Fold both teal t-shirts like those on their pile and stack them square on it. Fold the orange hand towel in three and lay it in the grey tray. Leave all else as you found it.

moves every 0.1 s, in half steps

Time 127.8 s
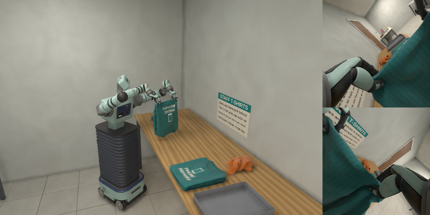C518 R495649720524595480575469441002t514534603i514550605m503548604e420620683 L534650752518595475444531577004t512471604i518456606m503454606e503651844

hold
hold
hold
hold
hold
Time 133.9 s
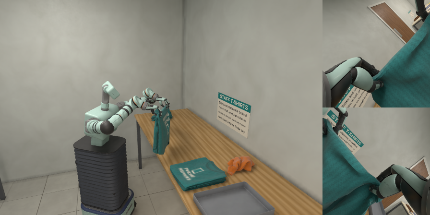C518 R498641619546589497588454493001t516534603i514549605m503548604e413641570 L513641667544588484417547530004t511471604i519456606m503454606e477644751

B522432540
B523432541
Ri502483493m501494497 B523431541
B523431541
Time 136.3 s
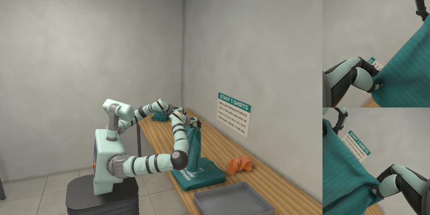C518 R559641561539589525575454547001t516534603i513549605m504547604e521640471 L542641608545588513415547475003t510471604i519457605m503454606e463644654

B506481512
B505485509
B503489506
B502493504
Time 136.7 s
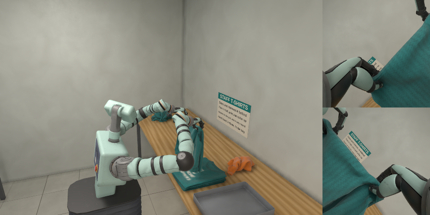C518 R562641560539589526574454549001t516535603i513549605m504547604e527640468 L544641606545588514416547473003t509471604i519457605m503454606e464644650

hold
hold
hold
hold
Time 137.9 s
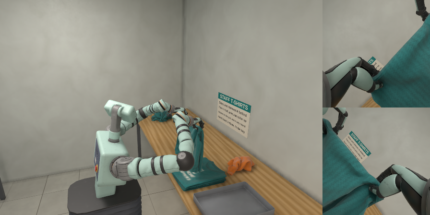C518 R562641560539589526574454549001t516534603i513549605m504547604e528640468 L544641607545588514416547473003t509471604i519457605m503454606e464644649

hold
hold
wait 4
R511494501501500498500 L511494501501500498500
R528492503503500495500 L528492503501500496500
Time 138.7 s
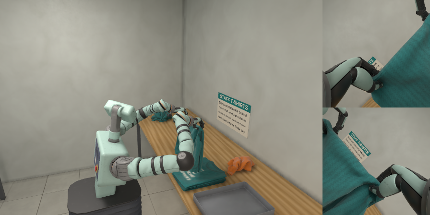C518 R562641560539588526574453549001t516534603i514549605m504547604e528641468 L545641607545588515416547473003t509471604i519457605m503454606e465645649

R543490505503502495500 L545490504502500493500
R555490505504502493500 L556490507502500491500
R560492506506502490500 L561492510504502491500
R560492508506502490500 L561492512504502491500
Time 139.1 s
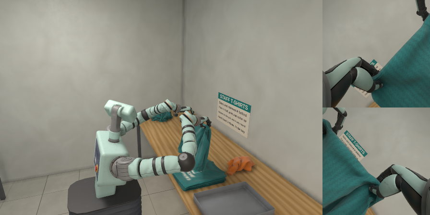C518 R575640562544586528572448546001t516535603i513549605m504547604e530644471 L558639609550585516419552475003t509471604i519457605m503454606e470647644

R559492511508502490500 L561492512503500489500
R560494513508502490500 L560494515503500487500
R560494515506500490500 L561496516503500487500
R560496515505500488500 L561498516503500489500
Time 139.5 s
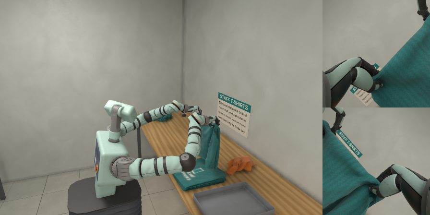C518 R590639565549582531569442544001t516535603i513549605m504547604e531647476 L572639612556581517422558476003t509471604i519457605m503453606e475649639

R561498516507500488500 L559498517505500488500
R559500517507500488500 L559500519505500486500
R557504519508500490500 L559502519503500487500
R558506521508500490500 L558504521505500486500m501512494
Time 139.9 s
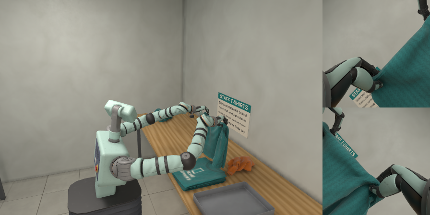C518 R602639569554577534565436541001t516535603i513549605m504547604e532650484 L585639616561577519427564477003t509471604i519457605m503453606e480650632

R556508522507502488500 L556508524505500486500
R553510520507502488500 L552510523503500487500
R540508516506500490500 L540508518503500489500
R524504510 L524504510
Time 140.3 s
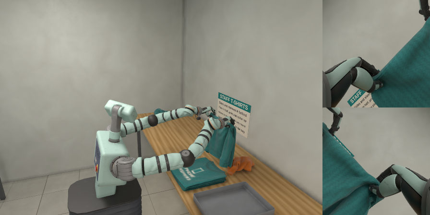C518 R616642573559571537560430538001t516535603i513549605m504547604e532652494 L598642621567571521432570479003t509471604i519457605m503453607e484650624

R509498504 L507498504501500496500
R498494501501500498500 L496496501
R494494500
hold
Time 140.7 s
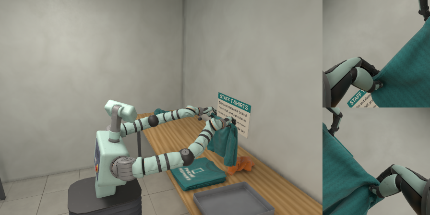C518 R618642575561570538559428537001t516535603i513549605m504547604e532652496 L601642622569570521433572479003t509471604i519457605m503453607e485650622

hold
hold
hold
hold
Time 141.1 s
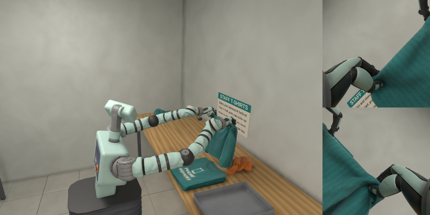C518 R618642575561570538559428537001t516535603i513549605m504547604e532652496 L601642622569570521434572479003t509471604i519457605m503453607e485650622

R494496500 L492496500
R494496500 L490496503
R494496500
hold
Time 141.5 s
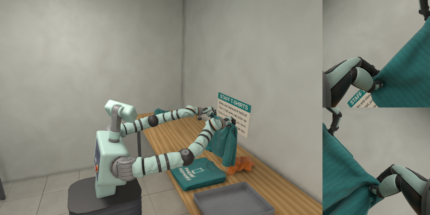C518 R618642575561570538559428537001t516535603i513549605m504547604e532652496 L600642622569570521434572479003t509471604i519457605m503453607e485651623

hold
hold
R495498497 L493498498
R493508498 L493508498
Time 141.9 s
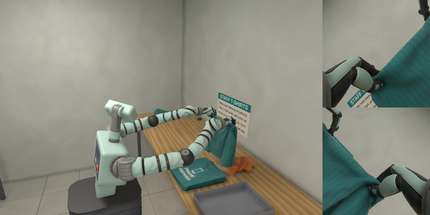C518 R618642575561570538559428537001t516535603i513549605m504547604e532652496 L600642622569570521434572479003t509471604i519457605m503453607e485651623

R491520498e502512493 L493520496502500499500e499510504
R489534497e503520489 L491532496
R488544495e505530486 L489542497
R484544494e503534482 L482546495
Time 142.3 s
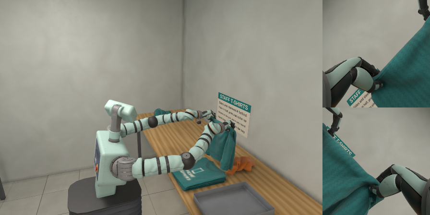C518 R617650574561569538559428537001t516535603i513549605m504547604e533657492 L599650621569569522434572480003t509471604i519457605m503453607e484655627

R478544494e503538481 L478546494
R471540492e502536477 L471540492
R468536488e498534471 L466538489
R463534487e499532475 L464534489
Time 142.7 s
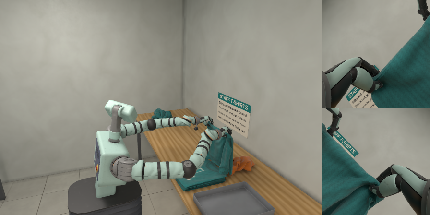C518 R611660572561569538559428537001t516535603i513549605m504547604e533665485 L594660620569569522434572480003t509471604i519457605m503453607e480663633

R461532488e497532474 L463532487
R461532486e497530476 L461530488499500502500
R461530486 L461530488
R461528486499500502500 L459528486
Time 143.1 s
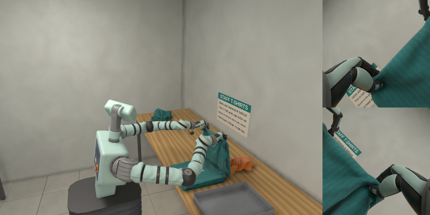C518 R603668569561569538559428537001t516535603i513549605m504547604e532672478 L586668617568570521433572479003t509471604i519457605m503453607e476669639

R459528486 L458526485
R457526487 L459526486
R459526486 L457526487499500502500
R459526486499500502500 L457526487
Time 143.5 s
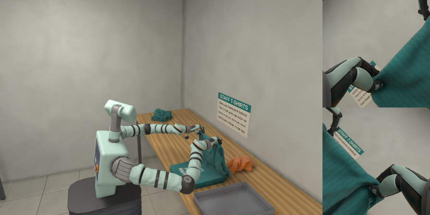C518 R595674566560570538559429537001t516535603i513549605m504547604e531678472 L577674613568570521433571479003t509471604i519457605m503453607e472676643

R458526485 L459526486
R458526485e492518479 L459526486501500502500e485518513
R459526486e492516479 L459528486
R459528486 L461528486
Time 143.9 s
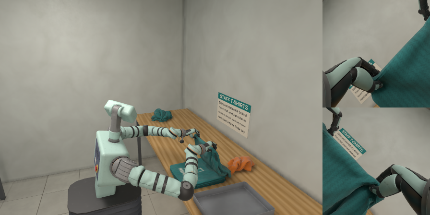C518 R586681563560571538560429537001t516535603i513549605m504547604e529683467 L568681610567571521432570479003t509471604i519457605m503453607e468681646

R461528486498500501500 L461528486
R461532488499500502500 L461530488501500502500
R464532489 L463532487499500502500
R464532489 L463534487
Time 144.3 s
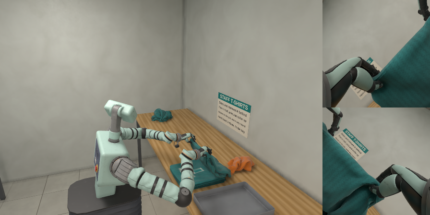C518 R577689560559572537561430538001t516535603i513549605m504547604e526688463 L560689607567572520431570479003t509471604i519457605m503453607e464688647

R463534487499500502500 L464534489e485522504
R465534487 L466534489501500502500
R466534489 L466534489
R466534489498500501500e486520487 L466534489499500502500
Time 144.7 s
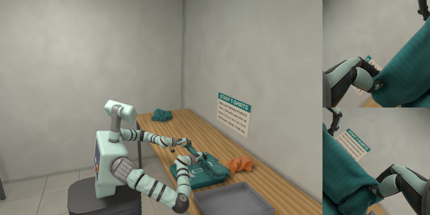C518 R571696558558572537561431538001t516535603i513549605m504547604e522695459 L553696605566572520431569479003t509471604i519457605m503453607e460693648

R466534489e486516487 L465534487
R466534489499500502500 L465534487
R466534489 L466536489501500502500
R466534489 L466534489
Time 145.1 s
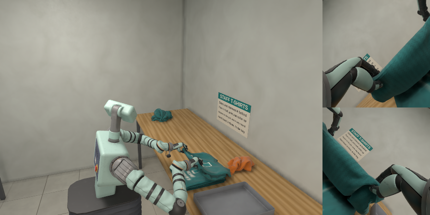C518 R563705555558573536562432539001t516535603i513549605m504547604e518699456 L545705602565573520430568479003t509471604i519457605m503453607e455700648

R464534489 L464534489e483522498
R465534487 L463534487499500502500e481520499
R465534487499500502500 L465532487e481522497
R463534487 L463534487e481524497
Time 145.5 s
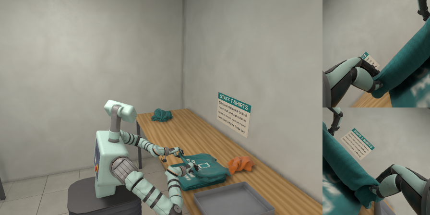C518 R555714552557574536563433539001t516535603i513549605m504547604e513705453 L538713599564574520429567479003t509471604i519457605m503453607e451705647

R463534487 L463534487e478524496
R463532487 L464532489e478522496
R461530488 L463530487e478522496
R461532488 L461532488e478524494
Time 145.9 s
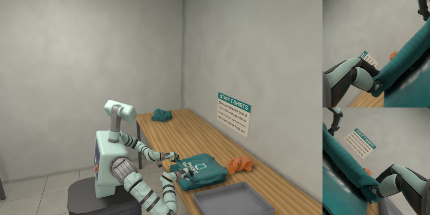C518 R547722549557574536563433539001t516535603i513549605m504547604e508710450 L530722597564574520429567479003t509471604i519457605m503453607e445711647

R463530487 L463530487e478520494
R473522491 L470522490e484514494
R482514495 L481512493
R491506496 L491506496
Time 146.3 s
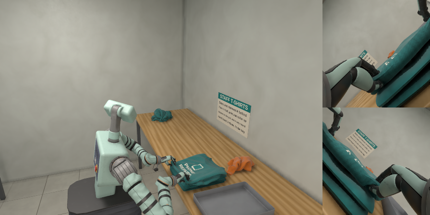C518 R541727547557574536563433539001t516535603i514549605m504547604e503713448 L524727594564574520429567479004t509471604i519457605m503453607e441714646

hold
R498498499 L498498501
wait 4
R498496499t499516493i503485494m500495498 L496496499t505477491i497514494m501511495
R496494499499500498500t498507497i503490496m500499499 Lt504485496i498506497m500506497
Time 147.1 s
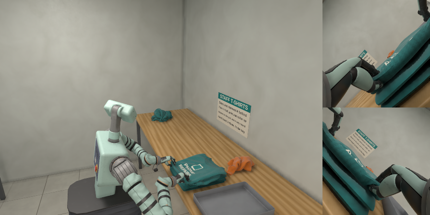C518 R541727547557574536563433539001t516534603i514549605m504547604e503714447 L523727594564574520429567479004t509472604i519457605m504453607e441714646

R494494500t497495501i503500500m500505501 L494494500t503499499i499493499m500496498
R494494500t496493501i502503500 L494494500t503498500i499495500m499498499
R495492497t495488501i502508500m500509501 L494494500t504504500i499489500m500493499
R495492497t496493501i502505500m500503501 L495492497t503502500i499494500m500497499
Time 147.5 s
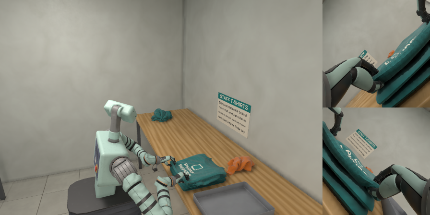C518 R540727547557574535563433539013t514527604i517552605m504553605e503714447 L523727594564574520429567479011t512473605i518450605m503449606e441714646

R496494499t498491500i501507500m500506500 L495492497t502507500i500489499m500491499
R496494499t500498500i500502500m500502500 L496494499t501503500i500498500m500496499
R494494500t501495500i499506500m500506500 L496494499t500506500i500495500m500494500
R493494498t501499500i500502500m500502500 L493494498t499503500i500498501m500498501
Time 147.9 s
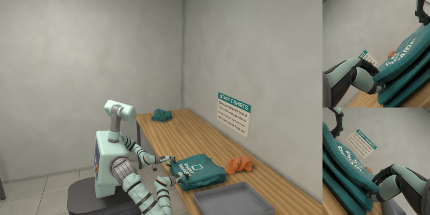C518 R539726547557574535563433539025t512520604i518558605m504558605e502714447 L522726594564574520429567479023t514478604i517443605m503442605e440715646

R484494494499500502500t501496500i500504500m500505500 L484494496499502502500t499506500i500494500m500495501
R473494493497498505500t500498500i500501500m500502500e500494494 L476494494498504507500t499502500i500498500m500498500
R469490492494494510500t500495500i500504500m500505500e506486492 L471490493497508511500t500505500i500495500m500495500
R473482491490492515500t500498500i500502500m500502500 L474484495496512516500t500502500i500499500m500499500
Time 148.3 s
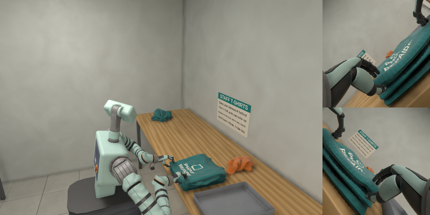C518 R535725545553577535565436542032t512517604i518562605m504562605e502713446 L518725593561578516425563480032t513482604i517438605m503438605e438714647

R485470492488492518500t500496500i500503500m500503500 L485472504497516519500t500504500i500497500m500497500
R500460494486492518500t500498500i500502500 L497460511496518522500e515444537
R509452493486492518500t500498500 L502452516496516522500i500498500m500498500e518432541
R510448491486492518500 L503448520498516521500
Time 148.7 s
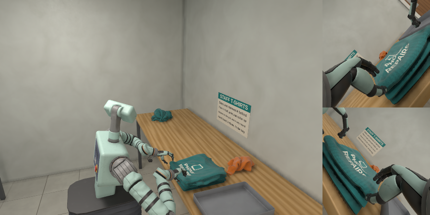C518 R534718543540587529570450552038t512514604i518565605m504565605e509704445 L516718594549587507414549488038t513486604i517436605m503435605e440704654

R515446487486494518500 L503446526498518523500t500501500
R520448484486494516500 L507448533498516523500
R528452482488494516500 L514452542500514521500
R536458480490496515500 L519456547498514517500
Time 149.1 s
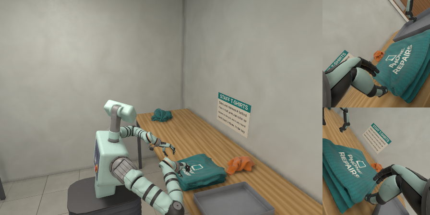C518 R538707540527594522572465560039t512514604i518565605m504565605e516689443 L518707602534594501406534499039t513487604i517435605m503435605e440685663

R539460477491496513500 L524460547500514515500
R541462476491496511500 L524464549500512515500
R543468476492498508500 L524466549501510512500
R545470475494498508500 L527470551501508510500
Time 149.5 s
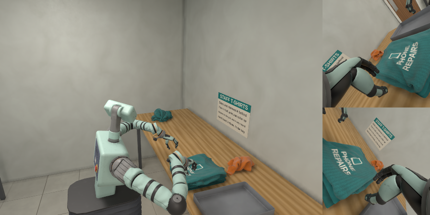C518 R548700535518597516573476564039t512514604i518565605m504565605e517678440 L523700613523597498403523509039t513487604i517435605m503435605e436673666

R545472475493498506500 L527472553500506508500
R544474478495498505500 L525476551502506506500
R534482482497500503500 L519482540501504504500
R522488488498500501500 L511486524501502502500
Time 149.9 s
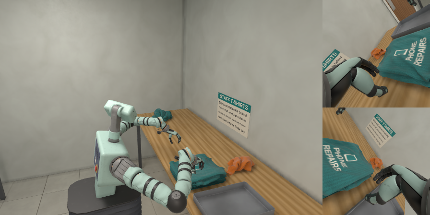C518 R557695530514598512573482566039t512514604i518565605m504565605e517672438 L528695623518598497403518513039t513487604i517435605m503435605e436669667

R508492492 L503492512501502502500
hold
hold
R498498501
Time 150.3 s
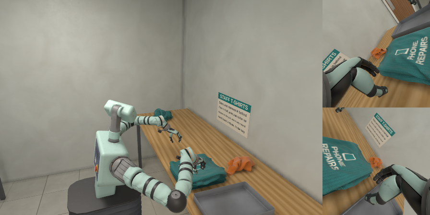C518 R558694529514598512573482566039t512514604i518565605m504565605e517672438 L529695625517598497403517514039t513487604i517435605m503435605e436668667

hold
hold
R500498500 L500498500
L502500499
R500498500
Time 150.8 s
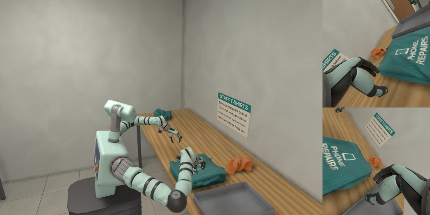C518 R559695529514598512573482566039t512514604i518565605m504565605e517672438 L530695625517598497403517514039t513487604i517435605m503435605e436669667

hold
hold
hold
L510502508501496502500t500502500i500498500m500498500
L525508516501492502500i500497500m500497500
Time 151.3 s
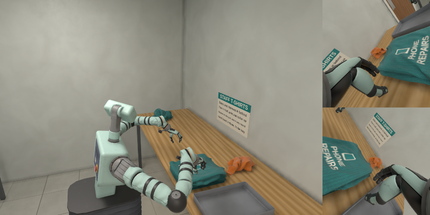C518 R559695529514598512573482566039t512514604i518565605m504565605e517672438 L531696626516599498402517513040t513487604i517435605m503435605e437669667

L539516522501486504500t500506500i500494500m500494500
L549522528501484504500t500502500i500498500m500498500
L552528531501482504500t500507500i500494500m500494500
L552532529502482506500t500502500i500498500m500498500
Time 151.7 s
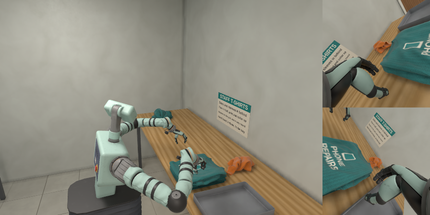C518 R559695529514598512573482566039t512514604i518565605m504565605e517672438 L541701632513599500401513502048t512491605i517430605m503430605e445672663

L551536525502482506500t500507500i500493500m500493500
L551538525501480504500t500502500i500498500m500498500
L548542522501480504500t500507500i500493500m500493500
L545544521501482504500t500503500i500498500m500497500
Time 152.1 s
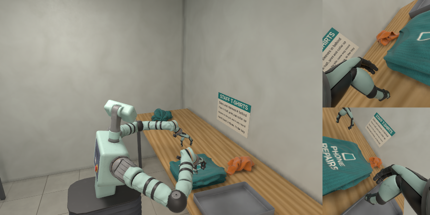C518 R559695529514598512573482566039t512514604i518565605m504565605e517672438 L553710638508600501401508488059t512496605i517425606m503425605e455676657

L544546517499482504500t500507500i500494500m500494500
L543548513500480506500t500503500i500497500m500497500
L542552511500480506500t500505500i500495500m500496500
L539556508501482504500m500497500
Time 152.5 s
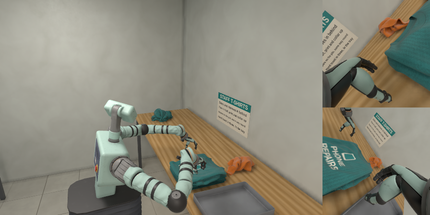C518 R559695529514598512573482566039t512514604i518565605m504565605e517672438 L563722641502600500404502474071t512502605i518419606m503419605e466680648

L531558500501486502500
L520556490501490502500
L512538484500494500500
L507520479
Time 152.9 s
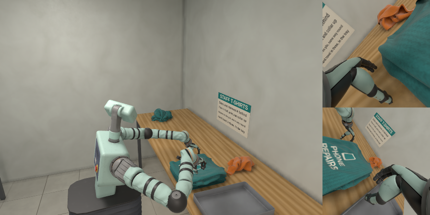C518 R559695529514598512573482566039t512514604i518565605m504565605e517672438 L568734640500600500406500466075t512504605i518417606m503417605e472684640

L501506481
L500498485
L502496483
L503496481
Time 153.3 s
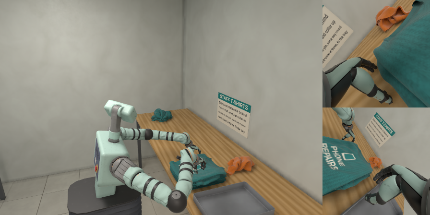C518 R559695529514598512573482566039t512514604i518565605m504565605e517672438 L569735636500600500406500466075t512504605i518417606m503417605e473685638

L504496478
L504496476
L504494476
L504494476
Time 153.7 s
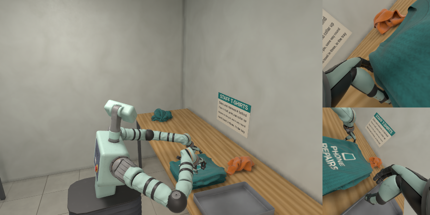C518 R559695529514598512573482566039t512514604i518565605m504565605e517672438 L571735631500600500406500466075t512504605i518417606m503417605e475685635

L504496476
L504496478
L501496481
L499496488
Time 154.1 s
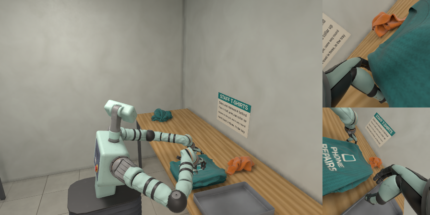C518 R559695529514598512573482566039t512514604i518565605m504565605e517672438 L572735626500600500406500466075t512504605i517416605m503417605e477685633

L498496494i501501500
L496496501
L492494515i502501500
L486492531e492492517
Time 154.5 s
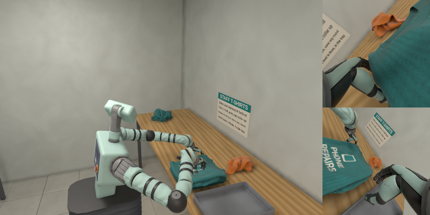C518 R559695529514598512573482566039t512514604i518565605m504565605e517672438 L572734627500600500406500466075t512504605i518417605m503417605e477685633

L476486548
L470476558i499500500
L466464557500504500500
L464452549501510498500
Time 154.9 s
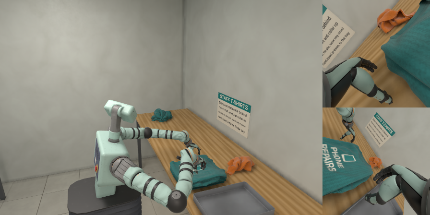C518 R559695529514598512573482566039t512514604i518565605m504565605e517672438 L567730638500600500406501467075t512504605i518417605m503417605e470683642

L461446540501514496500
L461440532501516496500
L461436525501518496500
L464434518501520496500
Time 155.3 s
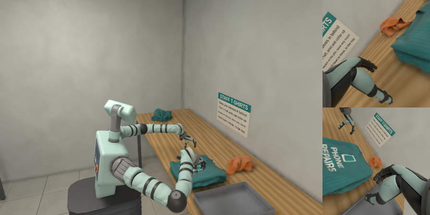C518 R559695529514598512573482566039t512514604i518565605m504565605e517672438 L559717646504600502402505479075t512504605i518417605m503417605e461679653

L465430510501522496500
L466432503499522496500
L473446501499518496500
L485464498499512498500
